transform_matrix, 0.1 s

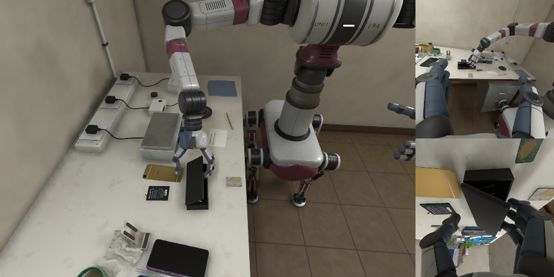R 549 -480 56, 51 7 -86, -13 99 0, 88, tips 0 -56 145, 23 49 147, 0 49 147, -23 34 147. L 558 49 305, -22 -97 -9, -97 21 12, 126, tips 0 76 145, 23 -74 147, 0 -74 147, -23 -74 147. Camera 1028 -404 701, -70 -5 -71, -7 100 1
right matrix: -0.850 -0.133 0.511 0.549 -0.115 0.991 0.066 -0.480 -0.515 -0.003 -0.857 0.056; gripper: 0.088; thumb: 0.000 -0.056 0.145; index: 0.023 0.049 0.147; middle: 0.000 0.049 0.147; ring: -0.023 0.034 0.147
left matrix: 0.094 -0.970 -0.224 0.558 -0.118 0.212 -0.970 0.049 0.989 0.117 -0.094 0.305; gripper: 0.126; thumb: 0.000 0.076 0.145; index: 0.023 -0.074 0.147; middle: 0.000 -0.074 0.147; ring: -0.023 -0.074 0.147

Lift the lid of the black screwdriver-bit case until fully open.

right matrix: -0.849 -0.132 0.511 0.551 -0.115 0.991 0.066 -0.492 -0.515 -0.003 -0.857 0.073; index: 0.023 0.050 0.146; middle: 0.000 0.050 0.147; ring: -0.023 0.032 0.146
left matrix: 0.094 -0.970 -0.224 0.558 -0.118 0.212 -0.970 0.049 0.989 0.118 -0.095 0.305
